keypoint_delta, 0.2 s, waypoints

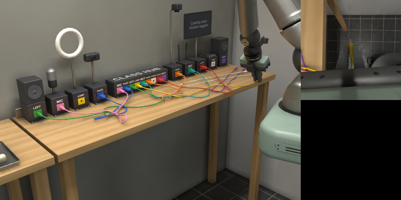R 451 439 1398, 31 88 35, 72 2 -69, 9. Camera 497, -1 35 94, 100 3 0

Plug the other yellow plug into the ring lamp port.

R386492411475501508475502522
